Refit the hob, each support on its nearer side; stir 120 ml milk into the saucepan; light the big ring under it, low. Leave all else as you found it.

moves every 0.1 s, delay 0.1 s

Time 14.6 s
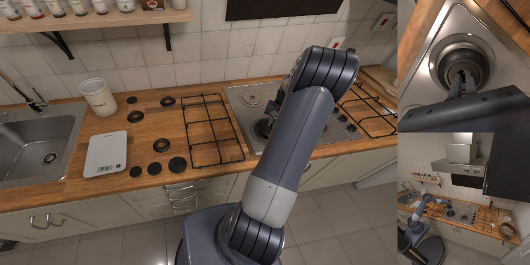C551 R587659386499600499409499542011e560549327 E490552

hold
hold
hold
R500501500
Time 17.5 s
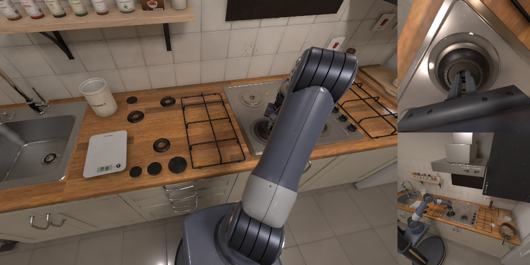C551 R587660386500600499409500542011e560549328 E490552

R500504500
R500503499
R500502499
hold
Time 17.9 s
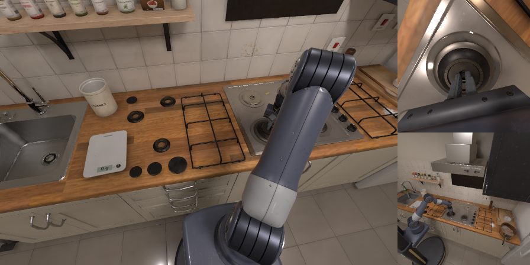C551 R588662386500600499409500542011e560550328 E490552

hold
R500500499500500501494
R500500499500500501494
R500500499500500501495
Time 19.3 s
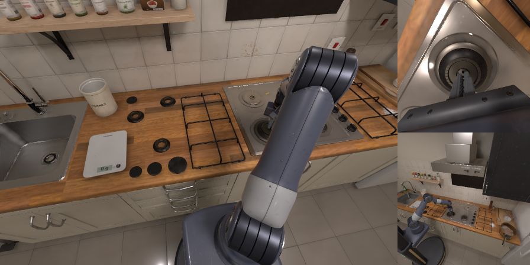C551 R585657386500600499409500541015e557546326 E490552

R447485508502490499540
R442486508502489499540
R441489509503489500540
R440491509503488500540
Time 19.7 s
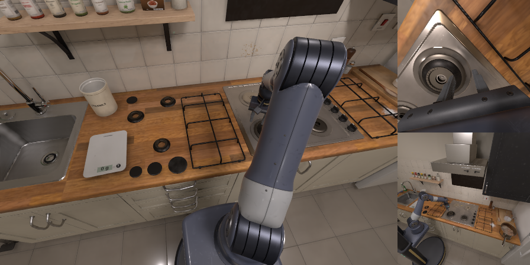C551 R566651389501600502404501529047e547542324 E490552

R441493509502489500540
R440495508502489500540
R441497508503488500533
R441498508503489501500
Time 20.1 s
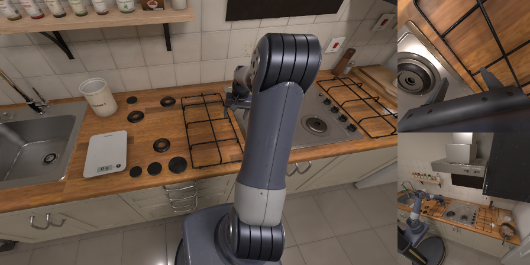C551 R539648393501600506401500511083e535540323 E490552

R440499509503489501500
R441500508503489501500
R441500508503489501500
R441500508502489501500
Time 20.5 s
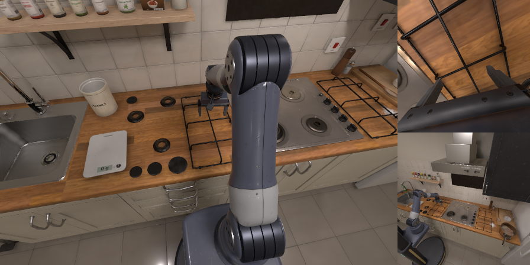C551 R510648398499599511400500492107e521542324 E490552

R441500508502488501500
R441500508503488501500
R442501508503489501500
R440501508503489501500
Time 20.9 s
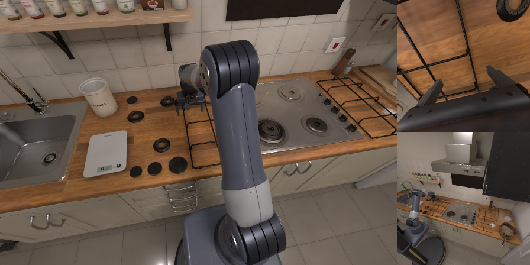C551 R487648401497599514403500477107e513545326 E490552

R441501508503489501500
R442500507502489502500
R441501507502489502500
R442501508503489502500
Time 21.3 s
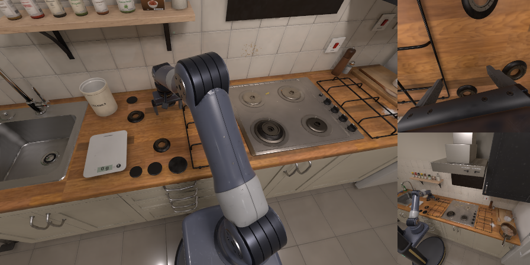C551 R457649405492598516409500459107e497556331 E490552

R441501508503489502500
R443501507502489502500
R445501506502489502500
R451501506502490501500
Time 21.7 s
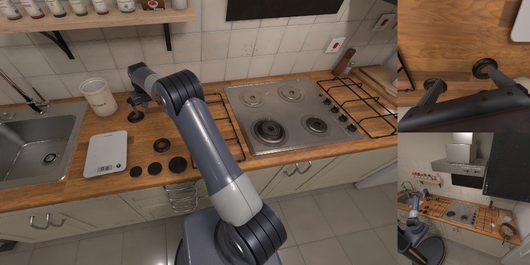C551 R434650409488598518416500446107e488567333 E490552

R464500504502493501500
R477499503502496502500
R490497501
hold
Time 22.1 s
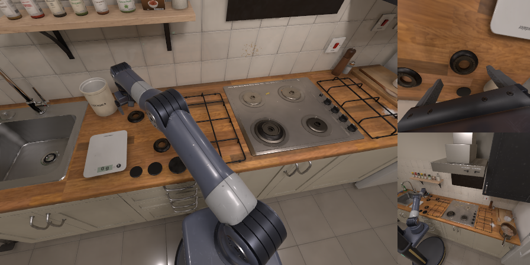C551 R416650411485597519423500436107e479582335 E490552

hold
R501499500500500500500
hold
hold
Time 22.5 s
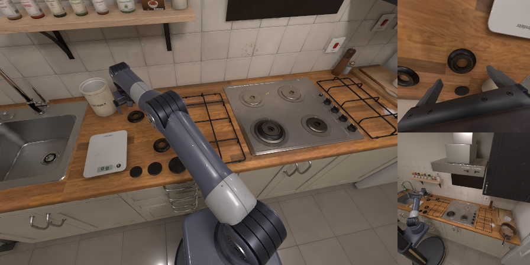C551 R416650411485597519423500436107e478582336 E490552

hold
hold
R502499500
R503499500
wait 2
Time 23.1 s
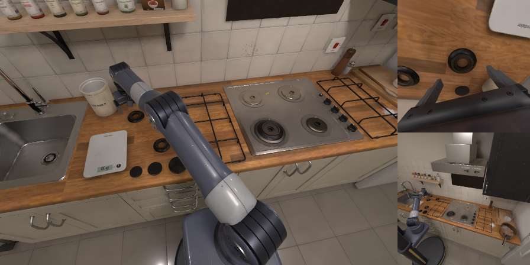C551 R416650411485597519423500436107e479582336 E490552

R501498499
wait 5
R501508500
R500517500
R500520500
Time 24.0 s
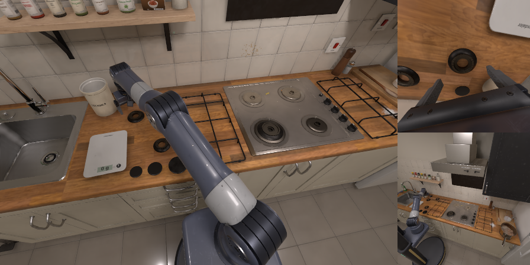C551 R416653411485597519423500436107e478584336 E490552

R500518500
R500515500
R501513499
R501511499
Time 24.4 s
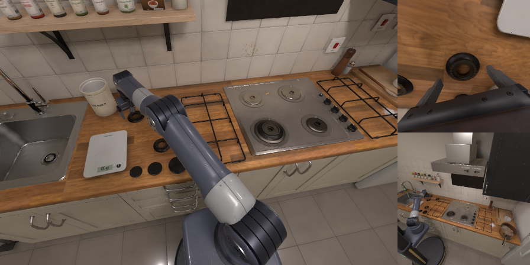C551 R416660412485597519423500436107e478587337 E490552

R501510499
R501507499
hold
hold
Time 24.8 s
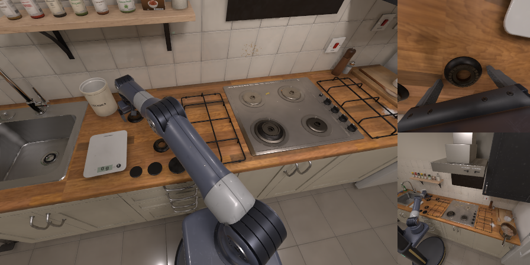C551 R416665412485597519423500436107e477589337 E490552

R502499499500500500469
hold
R501498500
hold
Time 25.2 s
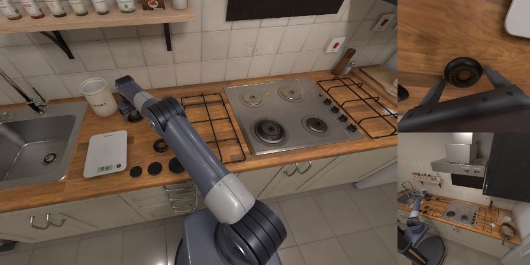C551 R416665412485597519423500436092e477589337 E490552

R501500499
hold
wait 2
R501499500500500500500
hold
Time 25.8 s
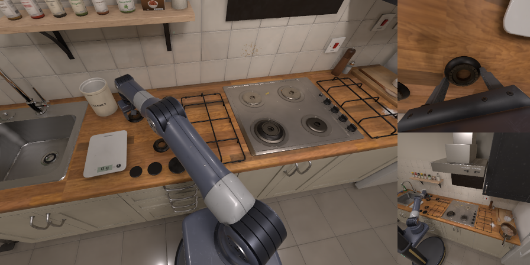C551 R416664412485597519423500437076e477589338 E490552

hold
hold
R501499499
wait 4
R501499499500500500531
hold
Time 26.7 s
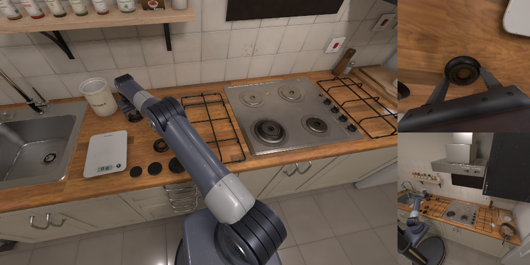C551 R416664412485597519423500437079e477589337 E490552

hold
hold
hold
hold
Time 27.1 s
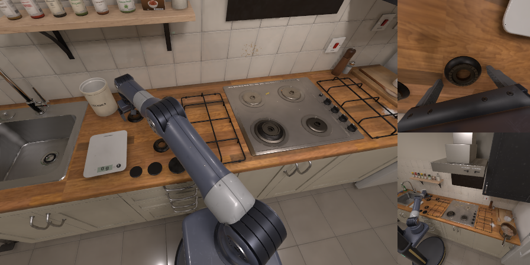C551 R416664412485597519423500437107e477589337 E490552

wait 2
R502493498
R502487497500499501500
R502479497
R502475498
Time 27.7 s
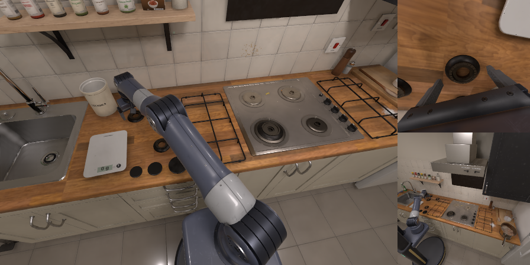C551 R416659411484597519423499436107e478585336 E490552

R502477498
R502483498
R502491498
hold
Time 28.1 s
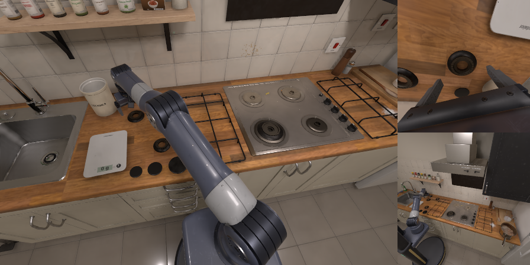C551 R416652411484597519423499436107e479582336 E490552

hold
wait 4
R500507501
R499515502
R499518502
